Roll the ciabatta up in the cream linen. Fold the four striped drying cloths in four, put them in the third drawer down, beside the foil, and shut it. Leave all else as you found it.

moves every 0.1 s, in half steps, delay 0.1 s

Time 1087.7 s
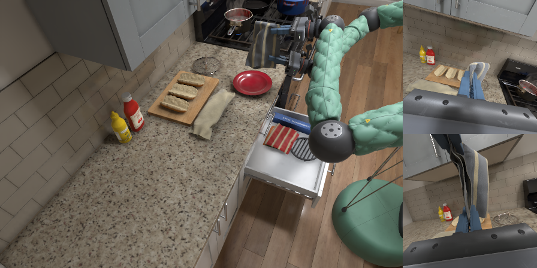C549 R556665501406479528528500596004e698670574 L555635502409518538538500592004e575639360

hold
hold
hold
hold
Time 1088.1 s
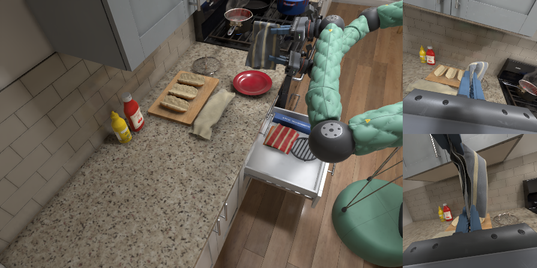C549 R556665501406479528528500596004e698670574 L555635502409518538538500592004e575639360

hold
hold
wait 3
R505498504505502497500 L504498499503500499500
R508498509510502495500 L503498499506500496500
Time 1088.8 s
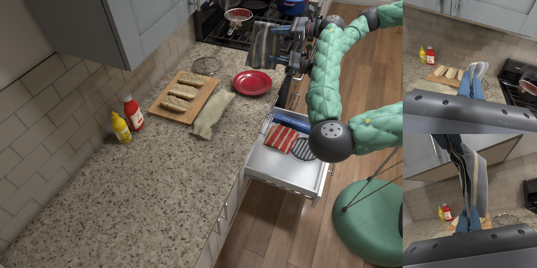C549 R556665502406479528529499596004e698670574 L555635502409518538538499592004e576640360

R512496514516502495500 L503500499511500493500
R515496519521502492500e504472520 L503502499513498492500
R516498522525502489500e505466525 L503504497514498490500
R515496524525504489500e505470523 L505504497514500490500
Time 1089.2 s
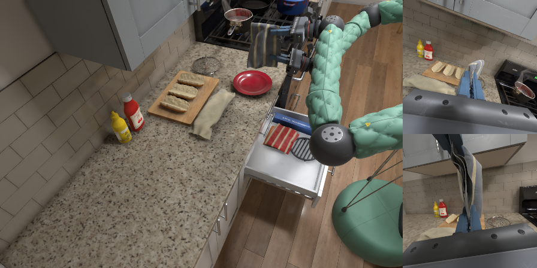C549 R558665506405481526530483594004e701665579 L555636502410520539538489592004e577642359

R516498522526504490500e505470523 L505506497516500488500
R514496523526504490500 L504506499516500488500
R514496523526502490500 L504506499514500490500
R515496524526502490500 L505508497516500488500
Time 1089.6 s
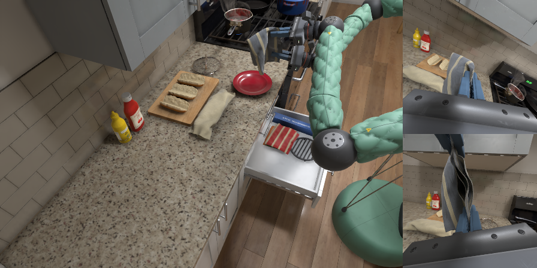C549 R561665511405484525530462588004e703658584 L555638502412524542536475590004e578647357

R516496522525502487500e507464523 L507506498519500487500e508520494
R517498518524500485500e505460523 L506508500521500486500
R519494521524500485500e509460524 L506510500521500486500
R519494519524498485500e510462522 L508510501523498486500
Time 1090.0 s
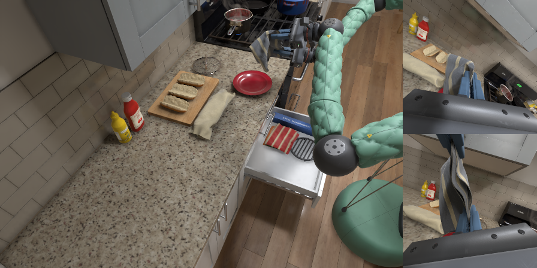C549 R565665515403490523525444579004e706650590 L556641502415526546533458585004e580651355

R519492519524498485500e510458522 L511512499524498485500
R521494519524498485500e510458520 L513514500524498485500
R524494518524500485500e510458520 L513514500524500485500
R522494516524500485500 L513514500526500485500
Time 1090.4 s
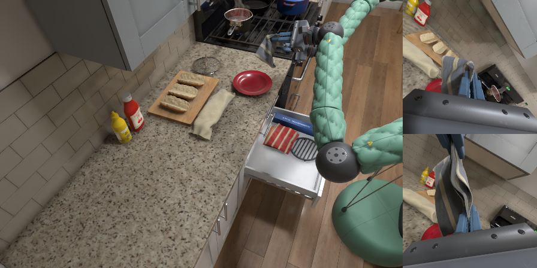C549 R569664520402497521517428567004e710640595 L558644502418528550525440576004e584658354

R522494516524498485500 L513516500526498485500
R522494516524498485500 L513518500524498485500
R524496516524498483500 L515520500524498485500e519534500
R525500514524498483500 L517520499524496485500
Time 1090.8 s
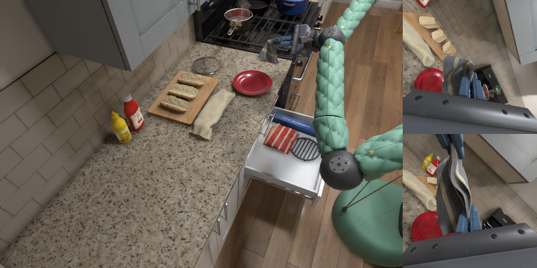C549 R574664523402505520506415553004e714631600 L561649502420528554516425564004e588667352

R524500512522496484500e506456513 L519520500522496484500
R524500512522496484500 L518522502522496484500
R525500512523496482500 L521524500523496482500
R526502510521496481500 L525528502523496482500
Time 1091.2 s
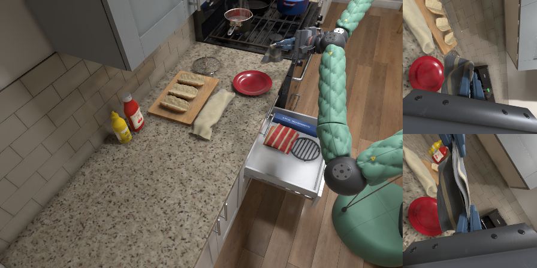C549 R579665527403514519494408538004e717622603 L565655502423529556504414550004e594676352

R524500510521496481500 L527526502522496484500e527540507
R527500509523496482500 L528528503522496484500e527538507
R527500509523496482500 L528528503522496484500e531542508
R525500506520496483500 L528528503520496483500e531542508
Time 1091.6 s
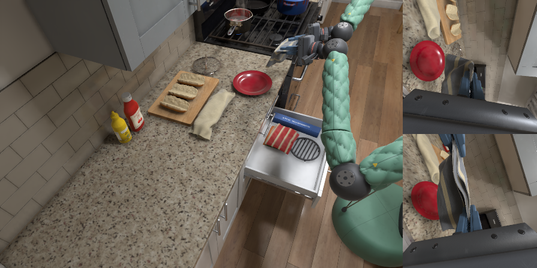C549 R584665529405524519480405523004e720613605 L570661503425530559491407536004e600685352

R520498504515496486500 L523522501515496486500
R514498502511498491500e496476501 L515512500511498493500
Re490488497 L509506499
L503500497503500499500
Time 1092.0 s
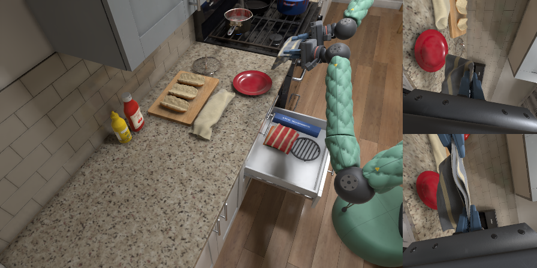C549 R587666530406529520473405514004e720608606 L574665504426530560484405528004e605690352

hold
hold
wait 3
R501496496 L501498496
L500498494
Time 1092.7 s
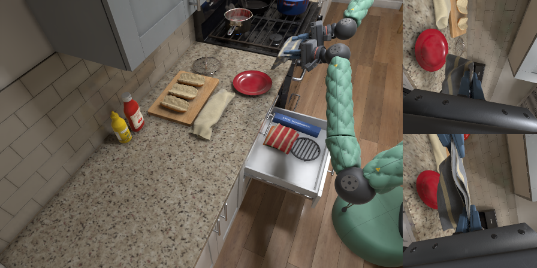C549 R587666530406529520473405514004e720608606 L574665504426530560484405528004e605690352

hold
R501496496
hold
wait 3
R511508493501500498500 L512508495499500497500
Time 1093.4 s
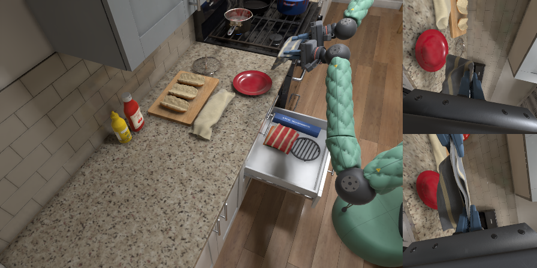C549 R587665530406529520473405514004e720608606 L574665503426530560484405528004e605690352

R524520491499500496500 L524520491
R537536489497500495500 L535536488497500497500
R546550487496500492500e508524501 L544548487496502494500e516518490
R551560485497502491500e506528500 L549558486494504494500e517516487
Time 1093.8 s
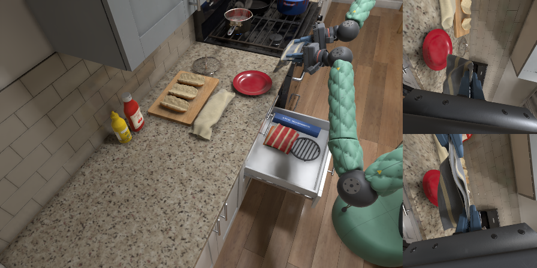C549 R593672528407533519470406516004e723612606 L579671502427533560482406530004e609693350

R547564486497502491500e504532499 L544564487494504494500e521518486
R538568487496500492500e501534496 L535566488494502492500e523520488
R528570490496500492500e497536495 L528570490496502492500e523518486
R523572493498500493500e496540492 L521572492497500495500e525520489
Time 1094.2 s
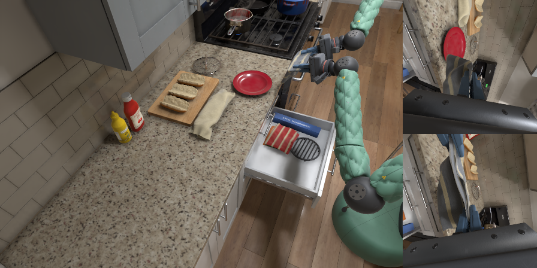C549 R602687526410539519465408519004e725619606 L588686500430540560478409534004e614698346

R520572492499500496500e494542492 L520574492497500497500e526520490
R518574491499500497500e493542489 L519574493497500497500e528522492
R517580493499500496500e491544489 L517578493e528520490
R514578494499500496500e492544487 L515578492499500496500e526520491
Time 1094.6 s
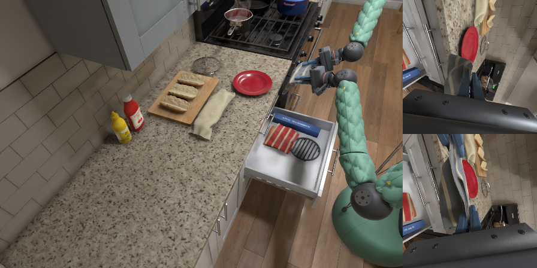C549 R606703525411542519462410520004e724628604 L592703499431543559476410537004e621702342

R513578494499500497500e492544487 L513578494499500496500e525518493
R512580495499500497500e490544484 L510580495499500497500e524518497
R510580495497500495500e488542484 L508580496499500497500e523518499
R508580496e487542483 L508582496497500495500e523518501
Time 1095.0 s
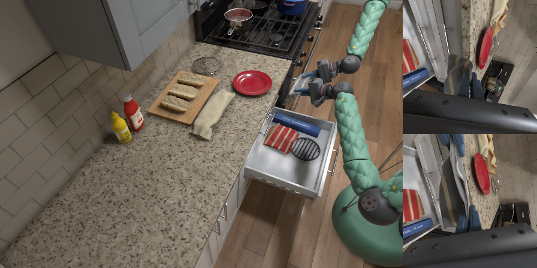C549 R609724524412544518460411522004e723638601 L594723498432545558474411538004e627707340

R505578497499500497500e485542481 L503578497e520516502
R503578497e486544479 L503576497e522516505
R501578498501500498500e484544478 L501578498e540528506
R498574499501500498500e484542478 L499576497499500497500e556538509
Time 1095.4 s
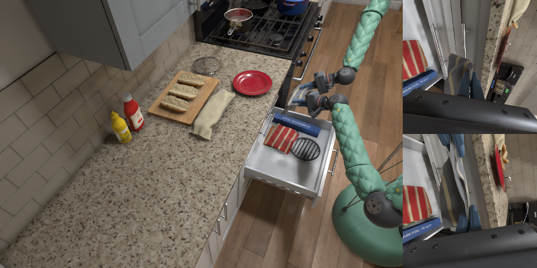C549 R609739524413545518459412522004e721647597 L595739498433546558472412538004e634711340

R498576499e485544476 L499578497e546532513
R497576501499500497500e483544474 L497576501e539526517
R495578503e484544472 L495578503e552532521
R493576502e482544471 L493576502501500498500e549530524
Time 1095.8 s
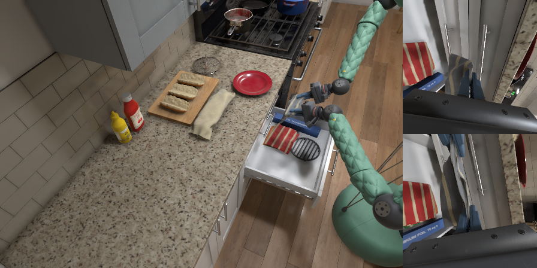C549 R608757525413546518458412523004e719657592 L594756498433547558472412539004e645718342

R493568502e481540473 L493568502e546528525
R495552503e484530478 L493552502e546526525
R497534501 L496534501e531518522
R500516500501500498500 L499516497
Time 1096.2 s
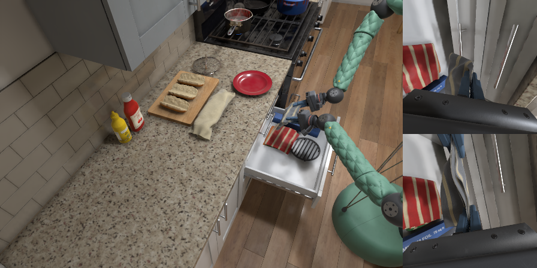C549 R606771525413547518458412523004e717664588 L592770499434548558471413539004e655724346

hold
hold
hold
hold
hold
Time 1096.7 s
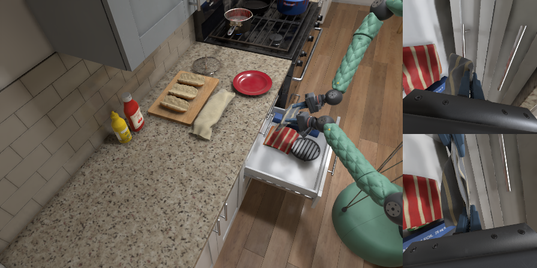C549 R606772525414547518457413523004e716664588 L592772499434548558471413539004e655724346

R501496498
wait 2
R498502499 L498504499
R496510501500498500500 L496510501500498500500
R491518503 L491518501
R488524505502498501500 L489526503500498500500e521512526
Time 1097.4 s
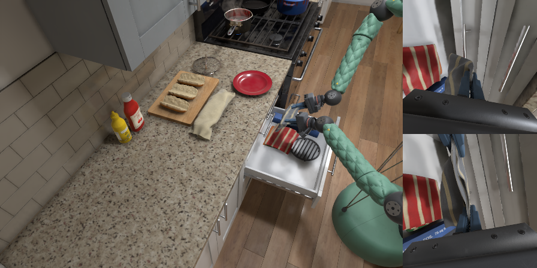C549 R605775526413547517457413523004e716665587 L591774500433548557471412539004e656725347

R486528506502498501500 L486530504502498501500e538520533
R485530508502498501500 L486530504502496501500e531518535
R483528507 L486528506e517512533
R481526507502498501500 L486528506e524512537
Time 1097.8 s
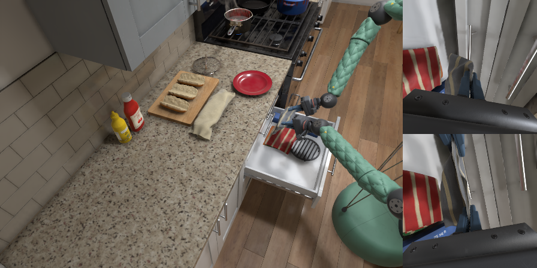C549 R601782528413546516457412521004e714669583 L587781502432547556471412537004e663728353

R481526507502496501500 L484530503502498501500e535516541
R483526507 L486530506502496501500
R480526508502496501500 L486528506502496501500
R479526508502496501500 L483526507502494501500e527510546
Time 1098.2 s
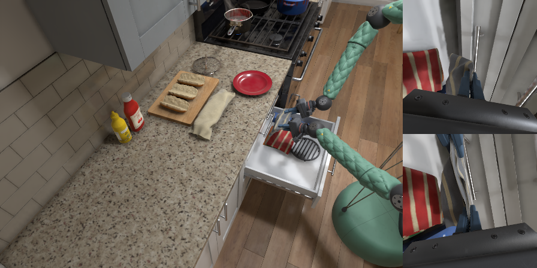C549 R597788530412545514458411519004e711673580 L584788503431546556470412536004e670731360

R478524510502496501500 L483526507502494501500e545514556
R480522510504494501500 L484526505502494501500e550514560
R479522508504494501500 L484524505504494501500e547510563
R480520508502496501500 L484520505503496503500e534506559
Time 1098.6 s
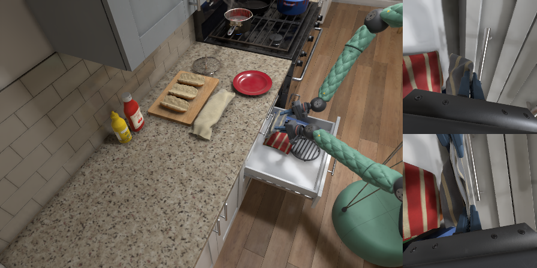C549 R592794532411544512458411516004e708676576 L580794505428544554469411533004e681734371

R486514506502498501500 L488514505501496503500e523504547
R491508503502498501500 L491508503e517502539
R496502501 L496502501e508500528
Le498498514
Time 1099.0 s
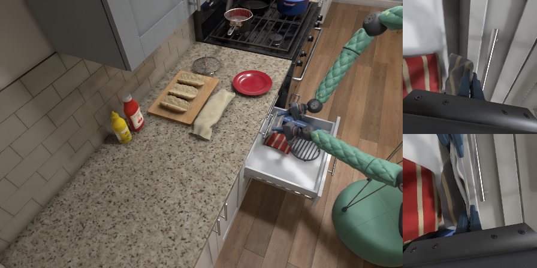C549 R589797534411543511458410515004e707677574 L578797506427543553470410532004e686734377

R501496498
hold
hold
hold
L501498498
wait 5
R500498500 L498496499
hold
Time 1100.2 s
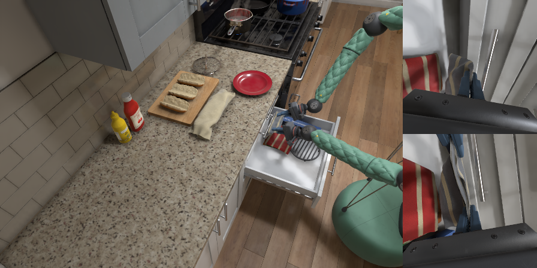C549 R589797534411543511458410515004e707677574 L578797506427543553470410532004e686734378

hold
hold
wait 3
R501502498 L501502498
R501508498 L501508498
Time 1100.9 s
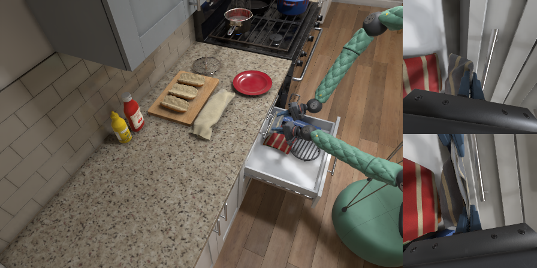C549 R589797534411543511458410515004e707678573 L577798506427543553470410532004e686734378

R501516498499500502500 L499516497501500503500
R501520498e490518478 L499520496e514500534
R503520497e488518477 L501520496e518500535
R501518496500502500500e492518479 L501518496498500499500e516498535
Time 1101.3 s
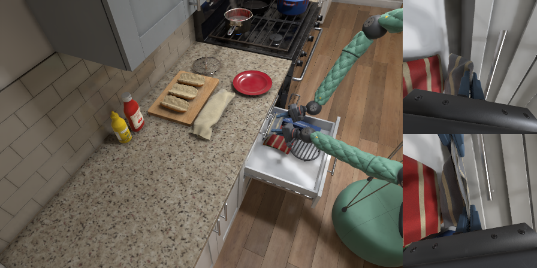C549 R589802534410542510459410515004e706681571 L577802506426542553471410532004e690735383

R506514494e495516482 L504514493e504498520
R511510493499502497500 L509510492498502499500e493498502
R518508489497502497500 L514508488499502497500e492500491
R523508486 L521506486497502497500e494502486
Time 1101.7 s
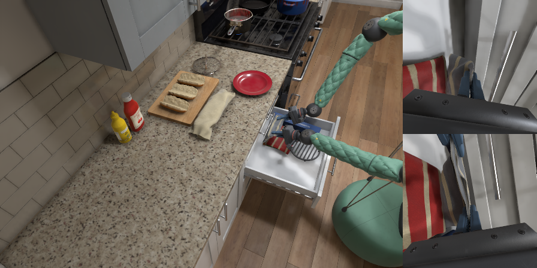C549 R591805532411544511459411517004e707683569 L579805505427543553471410534004e691735383

R526506485499502497500 L524504485497502497500
R526506485499502497500 L521504486499502497500
R523508486499502497500 L521506488499502497500
R521508486499502497500 L519508487499502497500
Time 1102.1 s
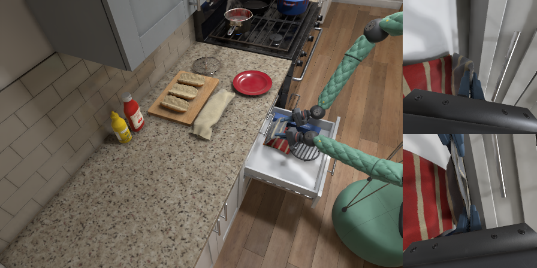C549 R597808529412545512457412519004e709684569 L584807502429546553470412536004e693735378

R521508486499502497500 L519510487499502497500
R521508486499502497500e499508491 L519510487499504497500
R521508488499502497500e496506492 L519508487
R521510486499502497500 L517510487501502498500
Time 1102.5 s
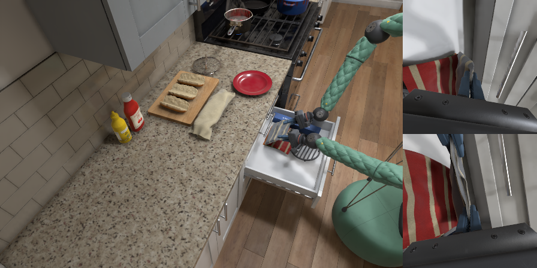C549 R601810527412547513457412521004e711686569 L588809500431547554469412538004e694735374

R523510488501504496500 L518510489499502497500
R521508488 L518510489499502497500e485498487
R519510487499502497500 L516512488499502496500e485498487
R519514487497502497500 L516514488499502496500e487500489
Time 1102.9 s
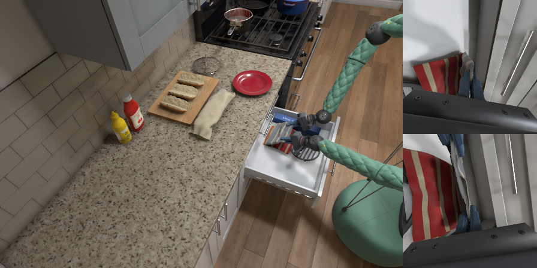C549 R605813524414548515455413522004e712688568 L591812498433549555468413539004e694735371

R518512489497502495500 L516514488499502496500e488498490
R519512487499502496500 L516514488497504497500e490498493
R518514489499502496500 L516512488497504497500e489498494
R518514491499502497500 L514512490499502496500e489500494
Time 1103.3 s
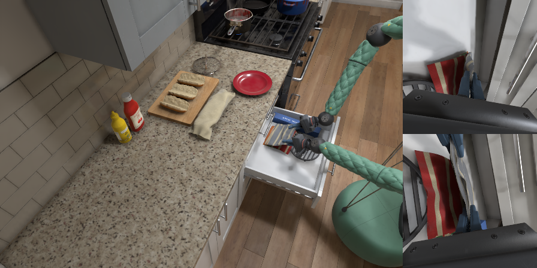C549 R609816522415551515453415524004e713689566 L595816496435552556467415541004e693735368

R513508494499502497500 L511510493e488500498
R510504495 L508506496e487500500
L503502497e491498503
Le492498506
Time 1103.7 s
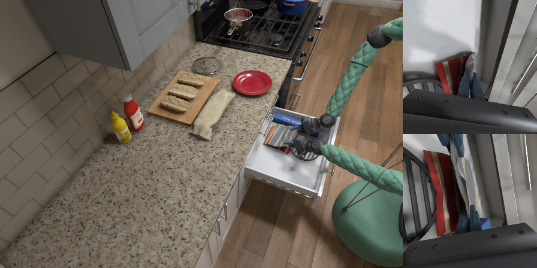C549 R611818521416552516453416525004e714691566 L597818495436553556466415541004e692735367

hold
R501498498
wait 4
R501496498500502500513 L501498498500500500513
hold
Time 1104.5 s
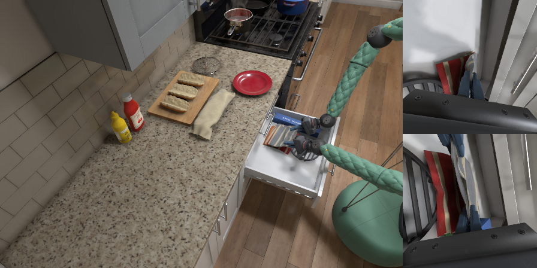C549 R611818521416552516453416526004e714691566 L596818495436553556466415541008e692735367

hold
L501496498
hold
hold
